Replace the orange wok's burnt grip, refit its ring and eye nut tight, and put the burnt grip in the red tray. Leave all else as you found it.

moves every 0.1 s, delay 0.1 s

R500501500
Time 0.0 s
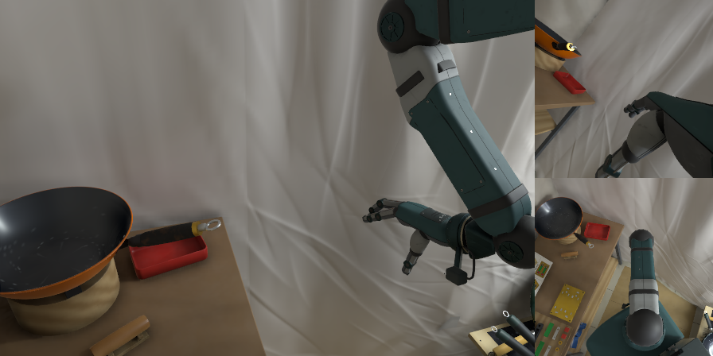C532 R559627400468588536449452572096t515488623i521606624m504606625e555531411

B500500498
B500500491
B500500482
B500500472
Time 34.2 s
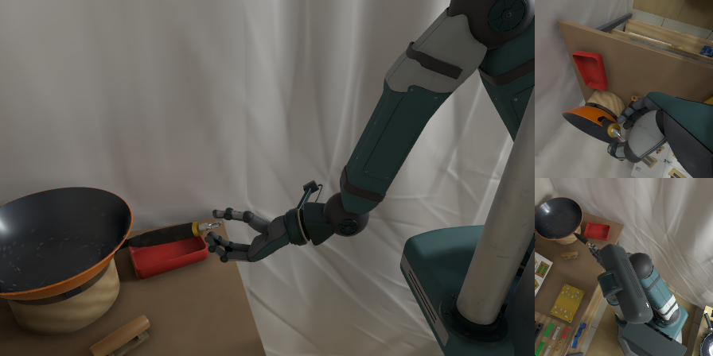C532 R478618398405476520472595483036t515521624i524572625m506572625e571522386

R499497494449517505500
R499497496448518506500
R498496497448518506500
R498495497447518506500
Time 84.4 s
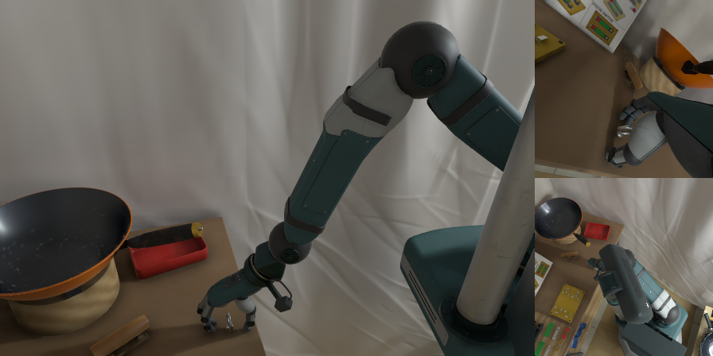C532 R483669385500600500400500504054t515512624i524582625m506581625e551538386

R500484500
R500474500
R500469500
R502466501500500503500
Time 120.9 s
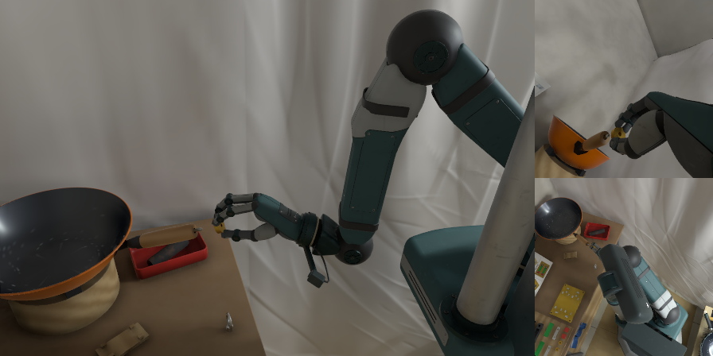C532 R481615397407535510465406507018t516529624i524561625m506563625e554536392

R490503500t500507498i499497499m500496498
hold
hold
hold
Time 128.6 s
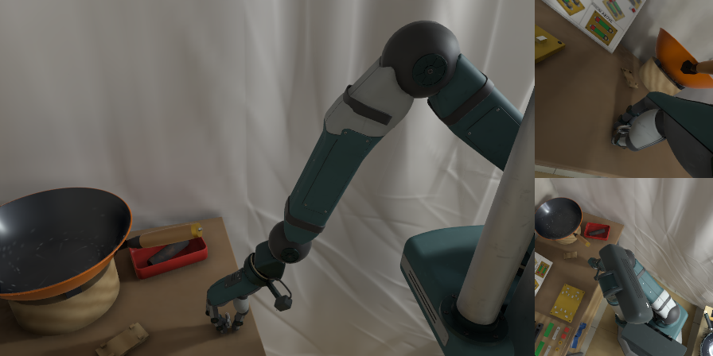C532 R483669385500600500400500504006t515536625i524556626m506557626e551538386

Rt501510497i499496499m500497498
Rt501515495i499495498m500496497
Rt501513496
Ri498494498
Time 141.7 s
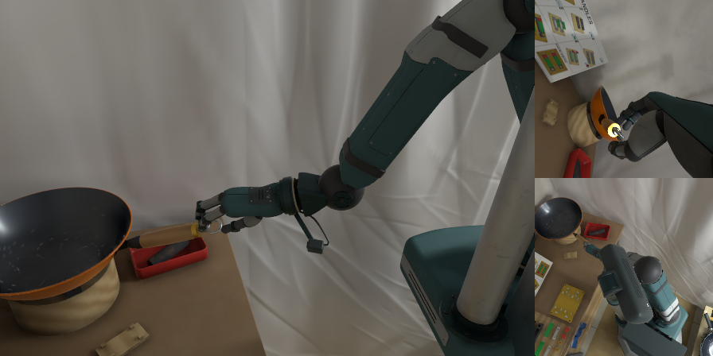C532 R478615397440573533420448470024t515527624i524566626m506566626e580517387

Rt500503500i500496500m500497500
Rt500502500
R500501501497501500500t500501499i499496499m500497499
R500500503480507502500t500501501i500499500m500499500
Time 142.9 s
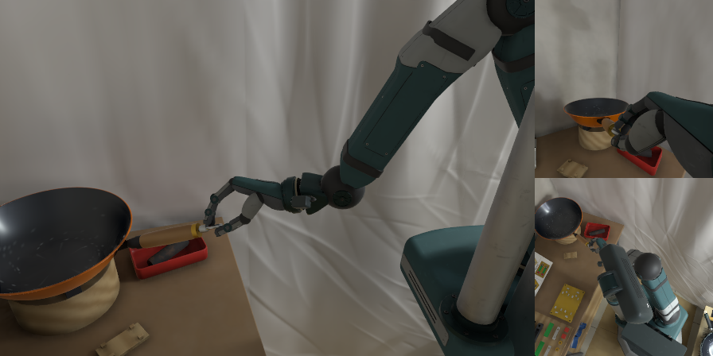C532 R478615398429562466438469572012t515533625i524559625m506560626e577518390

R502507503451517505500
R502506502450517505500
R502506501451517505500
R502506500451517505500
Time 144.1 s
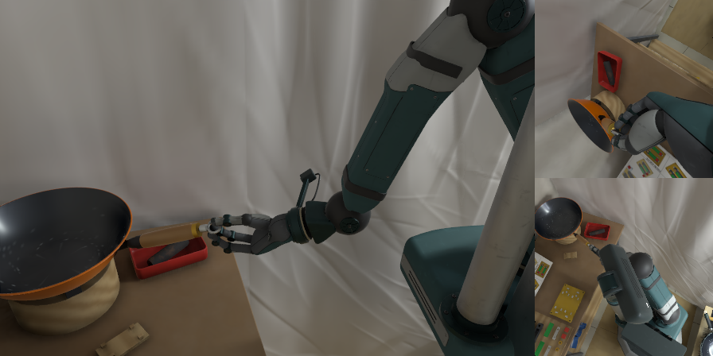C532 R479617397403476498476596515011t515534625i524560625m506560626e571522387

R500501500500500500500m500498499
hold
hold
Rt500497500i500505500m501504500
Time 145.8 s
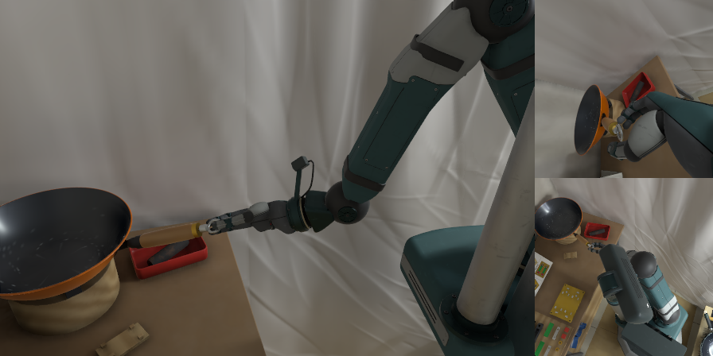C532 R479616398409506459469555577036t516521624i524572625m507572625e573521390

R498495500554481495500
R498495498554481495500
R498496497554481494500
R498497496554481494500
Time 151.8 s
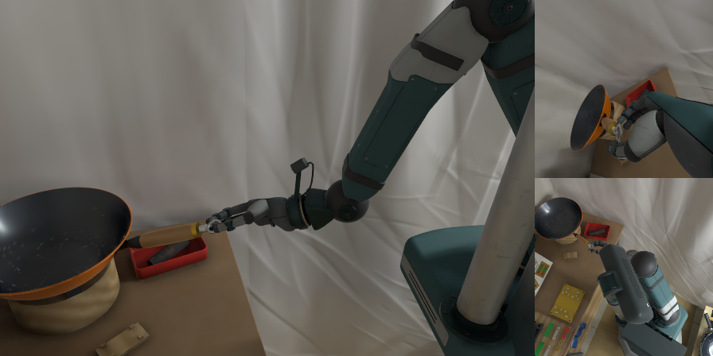C532 R479616398412515455464542584035t515522624i523572625m506572625e573520390

R498495499552482495500
R498496498552482494500
R498497497553481494500
R498497495553481495500
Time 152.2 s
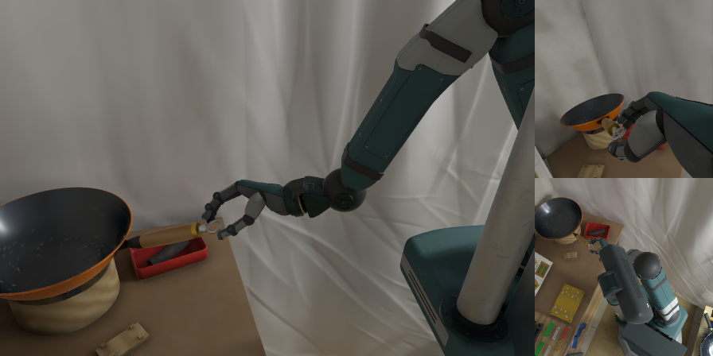C532 R478615398427556461442479579035t515522624i523572625m506572625e577519390

R498498494553481495500
R498499493553481495500
R499500493553481494500
R500502493550482495500
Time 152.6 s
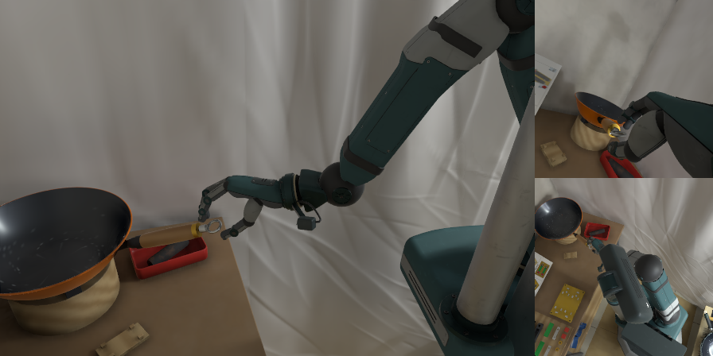C532 R478615397438579497423441526035t515522624i523572625m506572625e579517388

R500502495531489497500
R500502498511496499500
hold
hold
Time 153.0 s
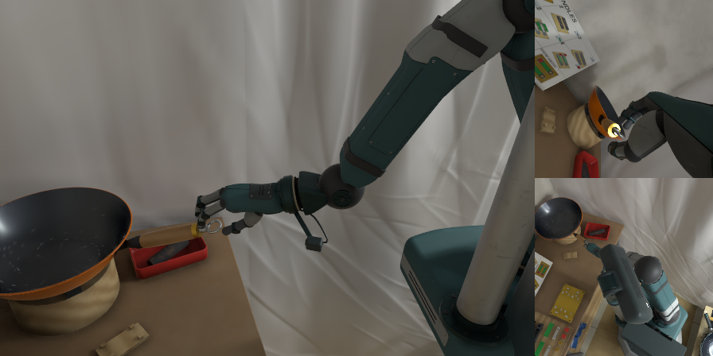C532 R478615397440576525420442484035t515522624i523572625m506572625e580517387

hold
hold
R500501500499500500500t500512500i501489500m501489500
R500502501498501500500
Rt500503500i500497500m500498500
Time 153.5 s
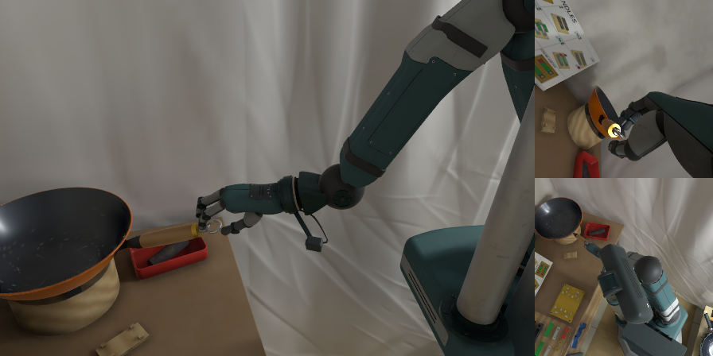C532 R478615397440576524420442485024t515527624i524566626m507566625e580517387

Rt500505499i499498499m500499499
Rt500502500i500497500m500497500
R500501500496501501500t500502500i500497500m500498500
R500500503478508503500t500505498i500497499m500497499
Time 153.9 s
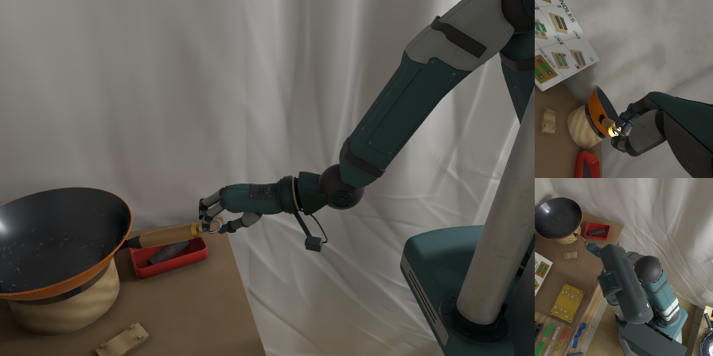C532 R478615397440577523420442486014t515533624i524561625m507562625e580517387

R500500506459514505500t500499500i499500500m500501500
R501501507449518505500t500502500i500499500m500499500
R501502506447518505500t500506499i500497500m500497500
R502503506447518506500t501510498i500495499m499495499
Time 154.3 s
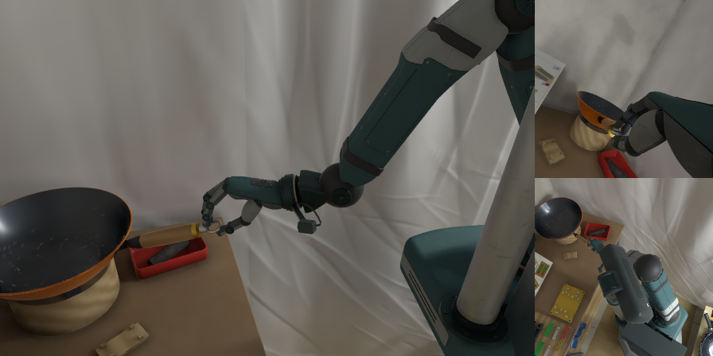C532 R478615397437577489426444538012t515533624i524560625m507562625e579517389

R502505506447519506500
R502506505448518505500m500496499
R502507504448518505500t501505499m500497499
R502507503448518505500t501503499i499500500
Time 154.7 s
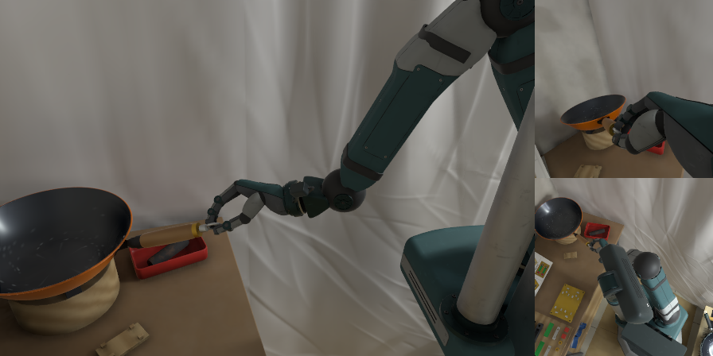C532 R478616398424549457446489583007t515537624i524557624m506560625e576519390

R502507501448518505500t500501499i500501500m500498499
R501507499449518506500m500499500
R501507498449518506500t499500500
R501507497449517505500t500501500
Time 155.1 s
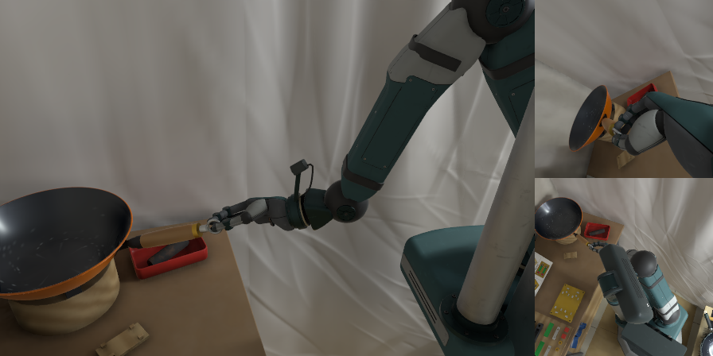C532 R478617398410508458467551579008t515536623i524558624m507560625e572521390

R501505496449517505500t500503499m500498499
R501504495449517505500t501504499m500499499
R500503495453516504500
R500502496470510503500t500502500m500499500
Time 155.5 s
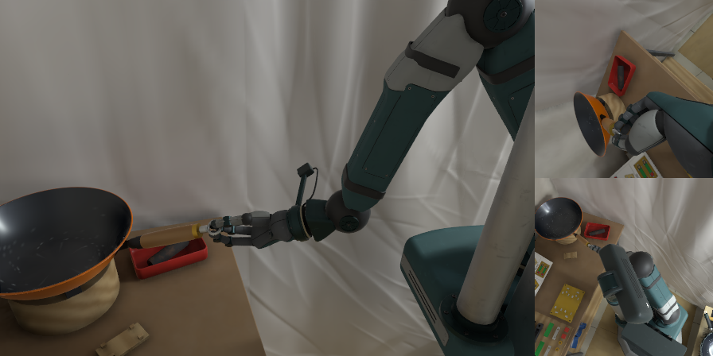C532 R479617398403479488476592531008t515536624i524558625m507559624e570522388

hold
R500501499498500500500
hold
R500501500500500500500
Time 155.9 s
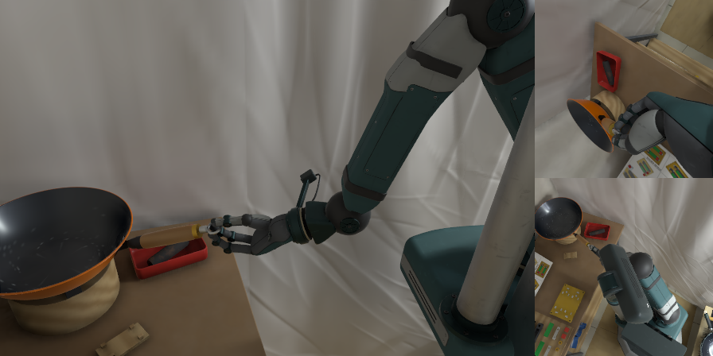C532 R479617397403476498476596515008t515535624i524558625m507559625e571522387

hold
Rt500501500m500499500
Rt500499500i500501500m500501500
Rt500497500i500504500m500504500
Rt500495500i500506500m500506500
Rt500487500i500512501m500511500
Rt500488500
Rt500492500
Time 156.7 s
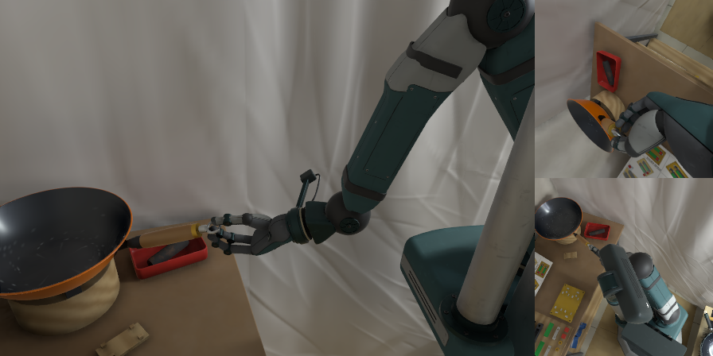C532 R479617397403476498476596515022t515529624i524565625m507566625e571522387

Rt500498500i500503500
hold
R500501500504499500500
R500501502521493498500
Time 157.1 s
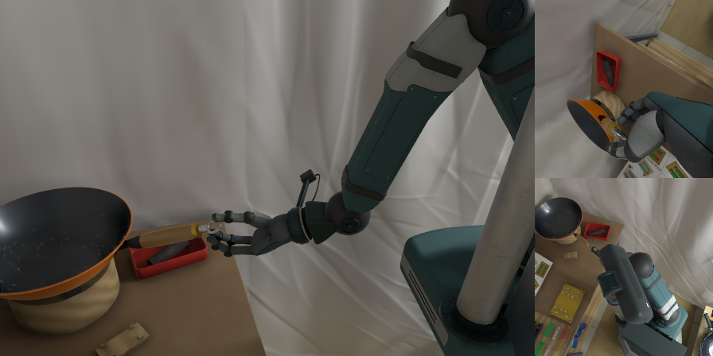C532 R479617397403476498476596515035t515521624i524571625m507572625e571522387

R501500504540486495500
R501499505550483494500
R500497505552482495500
R499496504553482495500
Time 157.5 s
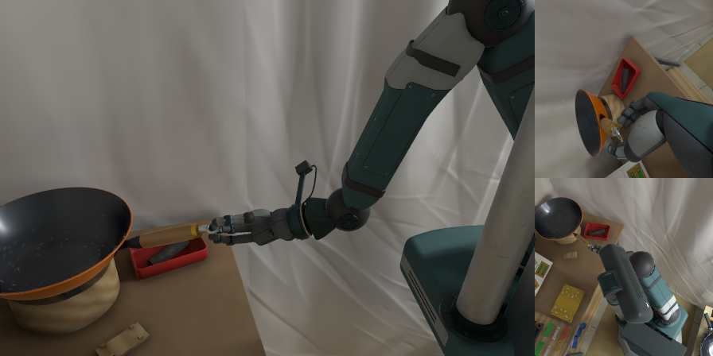C532 R479617397404489473475580555035t515522624i524572625m507572625e571522389

R499495502553481495500
R499495501553482495500
R498496500553482495500
R498496499553482495500
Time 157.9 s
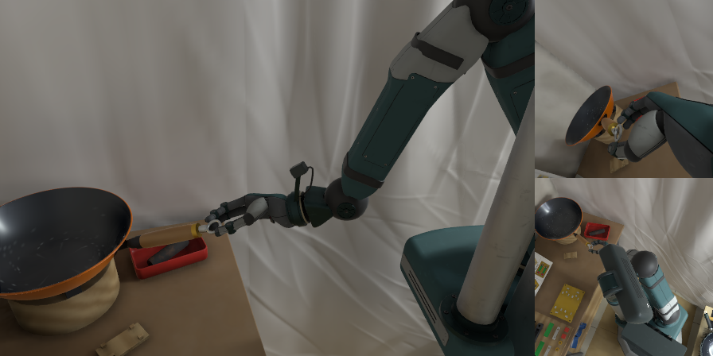C532 R479616398416527453458523588035t515522624i524572625m507572625e574520390

R498496498554481494500
R498496496554481494500
R498497495554481494500
R499498494554481494500
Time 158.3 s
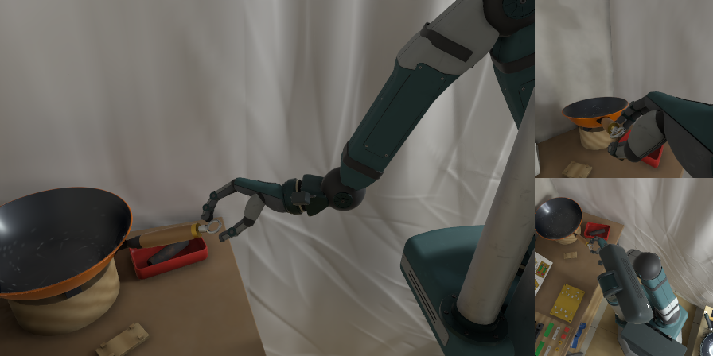C532 R478616398431566470435463567035t515522624i524572625m507572625e577518390

R499499493554481495500
R499501493554481495500
R499503493551482495500
R499502495532489496500
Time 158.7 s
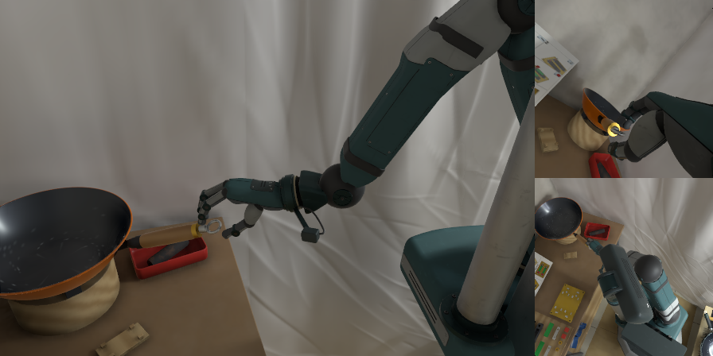C532 R478615397440579512421439503035t515522624i524572625m507572625e579517388

R500501498512496498500
R500501499
hold
hold
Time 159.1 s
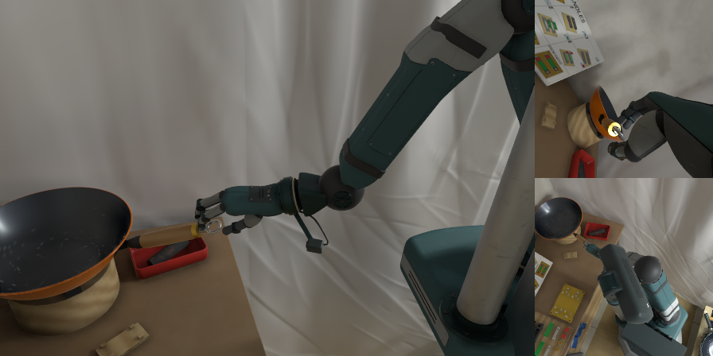C532 R478616397440575529420444478035t515522624i524572625m507572625e579517387

hold
R500500500496501501500t500512500i500488500m500489500
R500500500492502501500
R500500500494502500500t500503500i500497500m500498500
Rt501506498i500498499m500498499
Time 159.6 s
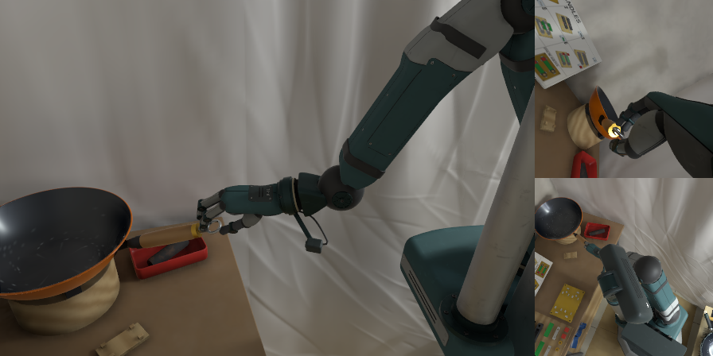C532 R478615396440576525420443483019t515530625i524563626m507564625e579517387

Rt500503500i500498500m500497500
R500501501496501501500t501503500i500497500m500497500
R500500503478508503500t500505499i499496499m499497499
R500500505459515504500t501509497i499494498m499495498
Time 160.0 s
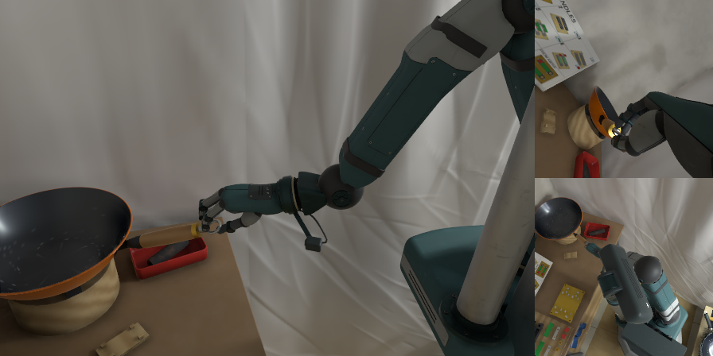C532 R478615396440577523420442486013t515533624i524561625m507561625e580517387

R501501507449518505500
R501502507447519506500
R501503507447519506500i500499500
R502504506447519506500
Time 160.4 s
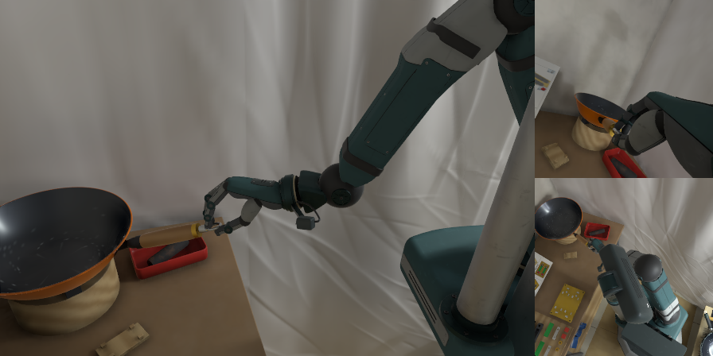C532 R478615397436575484428447545006t515536623i523556624m506559624e578518389

R502506505447518505500
R502507503448518505500
R503507502448518505500
R502508501448518505500t500505499
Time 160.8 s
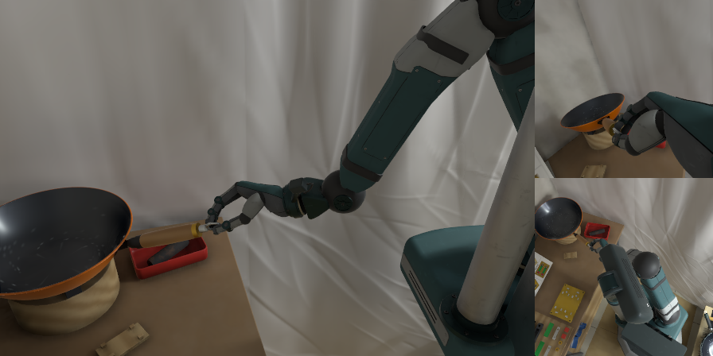C532 R478616398422544455449496586006t516536623i523556624m506559624e575520390

R502507499449518505500m500497499
R502507498449518505500
R501506496449518505500
R501505495449518505500t500504499
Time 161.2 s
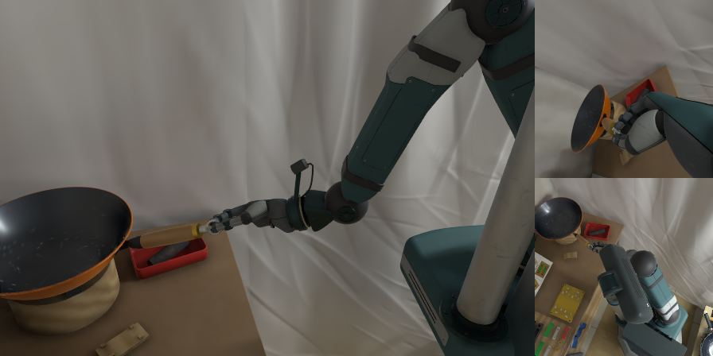C532 R479617398408504460469558576007t515536623i523556624m506559624e572521390

R500504494449517505500t500503499
R499503494452516505500m500498499
R499502496470510503500i500500501m500498500
R500501498489504501500t500503499m500499500
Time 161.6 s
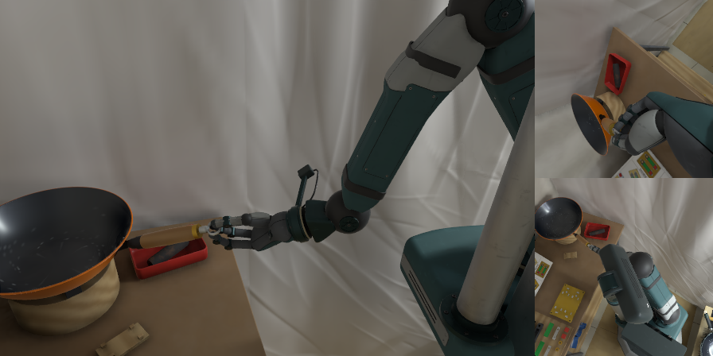C532 R478617397403478493477594524007t515536624i523556624m506559624e571522387

hold
R500501499500500500500t500502500
Rt500501500
Rt500501500m500499500
Rt500499500i500501500m500501500
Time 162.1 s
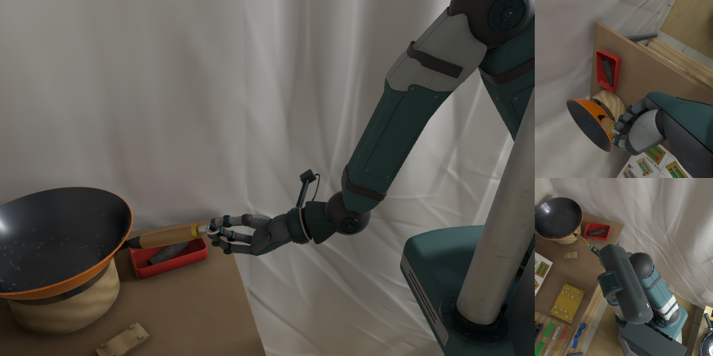C532 R478617397403477498476596515008t515535624i523556625m506559625e571522387

Rt500497500i500504500m500504500
Rt500495500i500506500m500506500
Rt500488500i500514500m500511500
hold
Rt500493500
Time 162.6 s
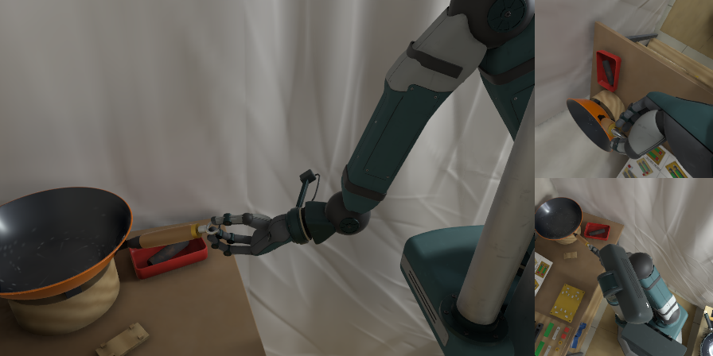C532 R478617397403476498476596515026t515526624i523566625m506568625e571522387

Ri501503500
hold
R500501501503499500500m500501500
R500501503521493498500
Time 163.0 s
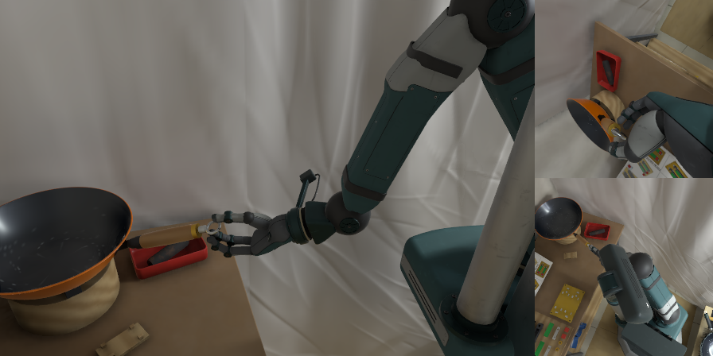C532 R478617397403476498476596516035t515522624i524571625m506571625e571522387

R501500504540486496500
R501498505550483495500
R500497504552482495500
R499496504552482495500
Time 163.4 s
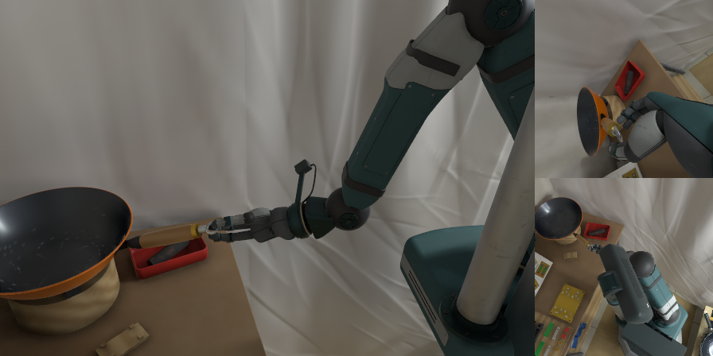C532 R479617397405492468473574561035t515522624i524571625m506572625e571522389

R498496503552482495500
R498495502552482495500
R499495500552482494500
R499496499553482494500
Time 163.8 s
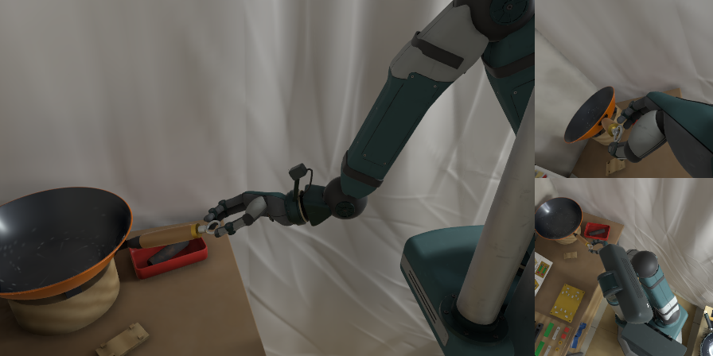C532 R478616398418531453456516588035t515522624i524571625m506572625e574520390

R498496497553481495500
R498497496553481495500
R498497495554481495500
R498498494554481494500
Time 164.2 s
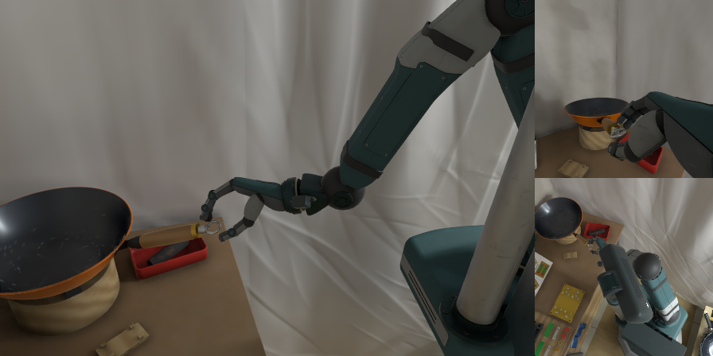C532 R478616398432569473433458561035t515522624i524571625m506572625e577518390

R498499493553481494500
R499501493553481495500
R500502493550482495500
R500502495532489497500
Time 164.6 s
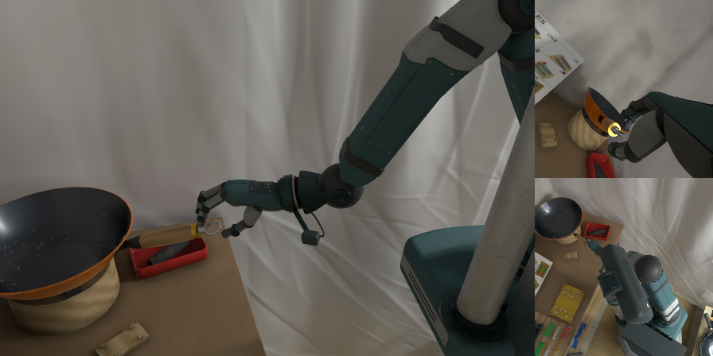C532 R478615397440578516420440497035t515522624i524571625m506572625e579517388

R500501498512496499500
hold
hold
hold
hold
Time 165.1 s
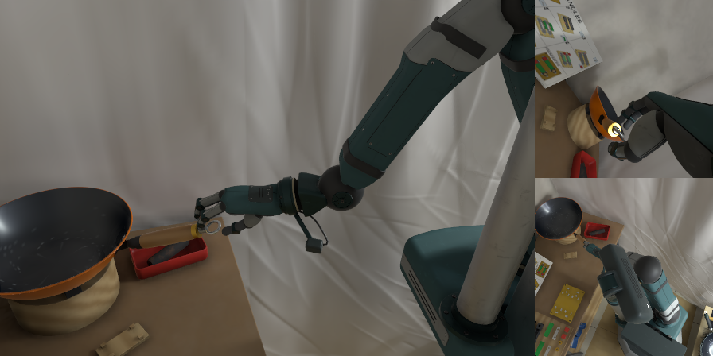C532 R478615396440575527420443480035t515522624i524571625m506572625e579517387

R500501500496501500500t500512500i500489500m500489500
R499500500494502500500
R500500500495501501500t500508500i500493500m500493500
Rt501503499i499499500m500499500
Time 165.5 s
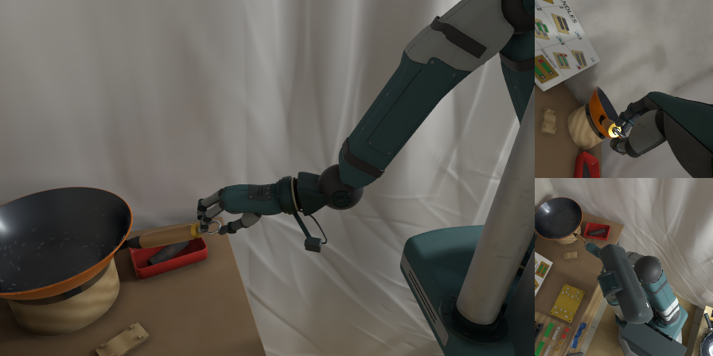C532 R478615396440577524420442485016t515531624i524562625m506563625e579517387

R500501500500500500500t500502500i500498500m500498500
R500501501497501500500t500501500i500499500m500499500
R500500503478508502500t501505499i500497499m500497499
R500500505458515504500t500501500i500499500m500500501
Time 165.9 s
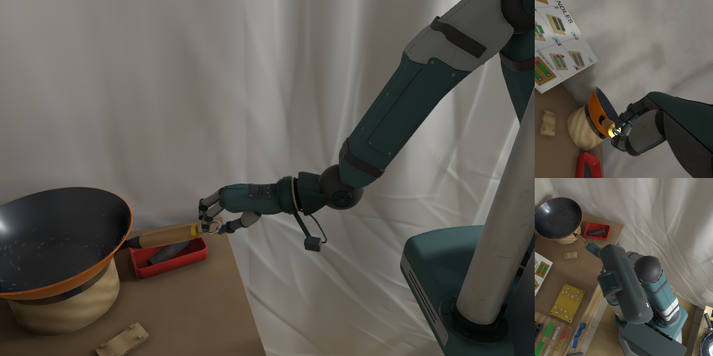C532 R478615396440578520420441490013t515533624i524561625m506561625e579517387

R501501507449518505500t500504499i499498500m500498500
R501502507448518506500t501507498i499497499m500497499
R501504506448519506500t501509497m500496498
R502505506447519505500t501508498i500497499m500496498
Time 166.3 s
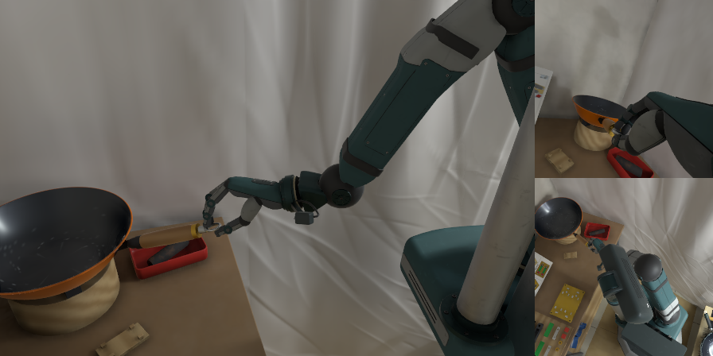C532 R478615397434572479430452552009t515535624i523558624m506560625e578518389

R502505505448518505500t501506498
R502506504448518505500t501506499m500496499
R502507503448518505500
R503508501449518505500
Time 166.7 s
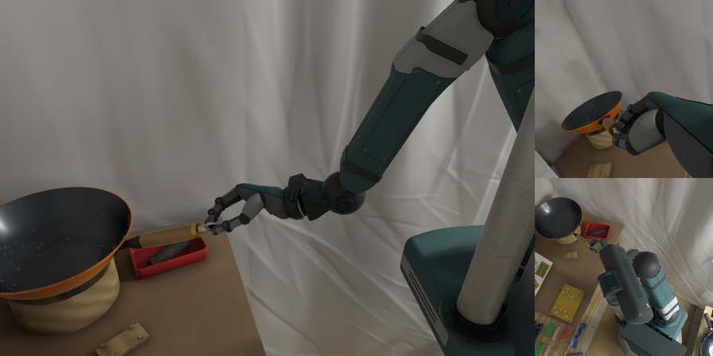C532 R478616397420539454452505587007t515536624i523557624m507560625e575519390

R502507499449518505500t501505498m499497499
R501507498448518505500t501503499i500500501m499498499
R501506496449518505500t500502499
R501505495449517505500t500501500i500501500
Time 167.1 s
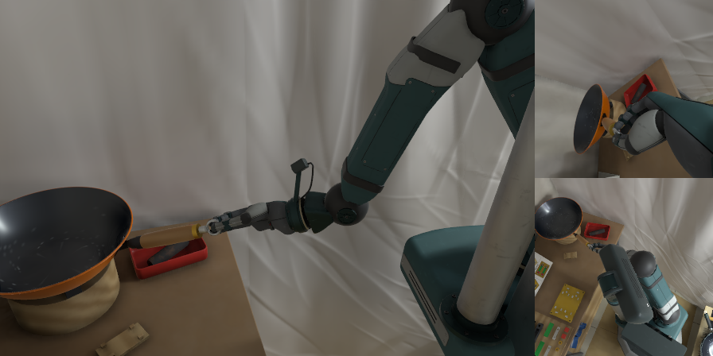C532 R478617397407499463471565570007t515536624i523557625m506560625e572521390

R500504494449517505500m500499500
R500503494453516504500t500501500i500501500
R500502496470510503500
R500501498489504501500
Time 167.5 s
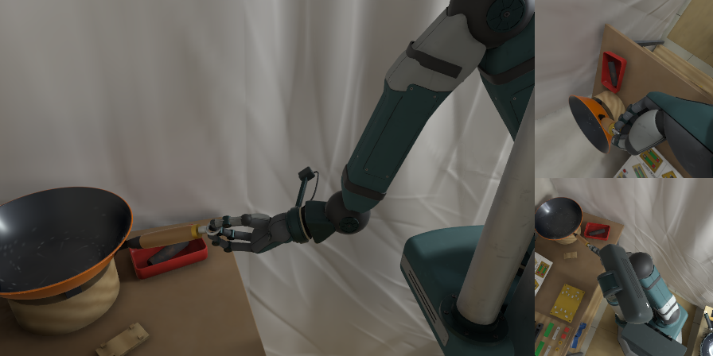C532 R478617397403477495477595519009t515535624i523558625m506560625e571522387

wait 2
Rt500501500
hold
R500501500t500499500i500501500m500501500
Rt500497500i500504500m500504500
Rt500495500i500506500m500506500
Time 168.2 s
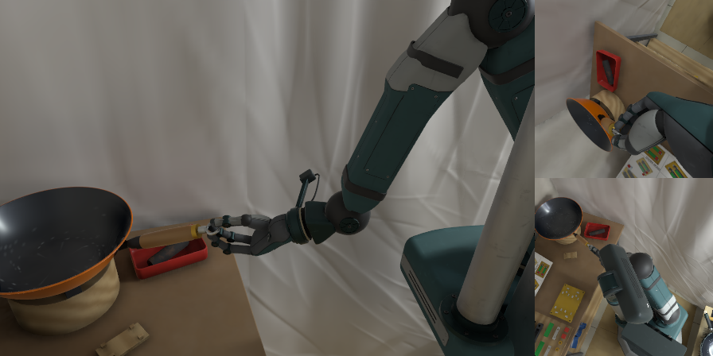C532 R478617397403477498477596515010t515534624i523558625m506560625e571522387

Rt500488500i500512500m500511500
Rt500490500
hold
hold
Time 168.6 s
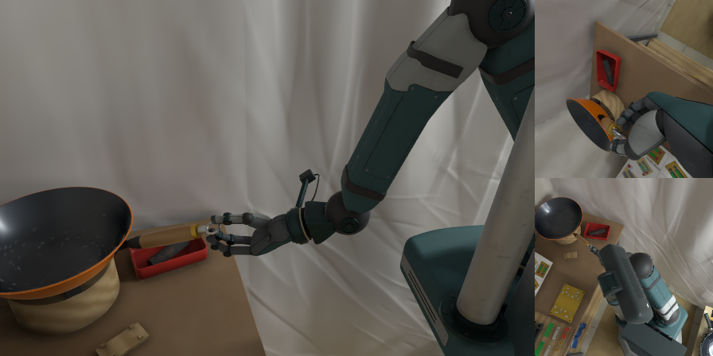C532 R478617397403477498477596515030t515524624i523569625m506570625e571522387

hold
R500501501503499500500
R500501502521493498500i500501500
R500500504540486496500
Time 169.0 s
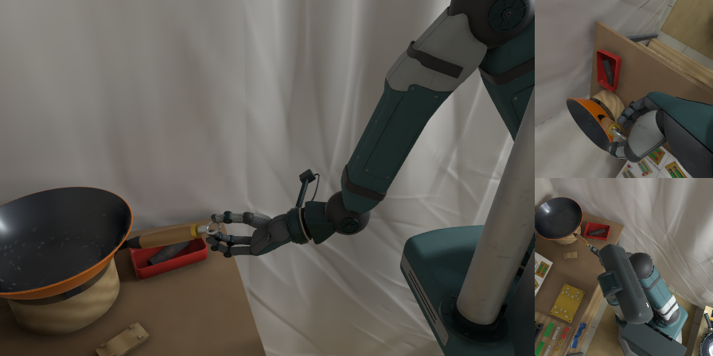C532 R478617397403477497477596517035t515522624i523571625m506572625e571522387

R500499505550483495500
R500497505552482495500
R499496504552482495500
R499495502552482495500
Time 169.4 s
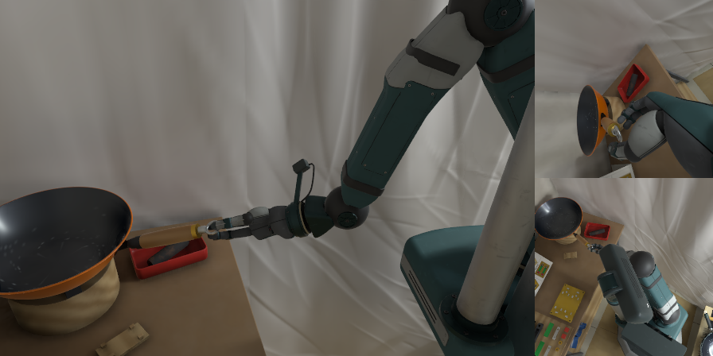C532 R478617397407497464472568567035t515522624i523572625m506572625e571522389

R499496501552482495500
R499496500553482495500
R498495499553482495500
R498495498554481495500
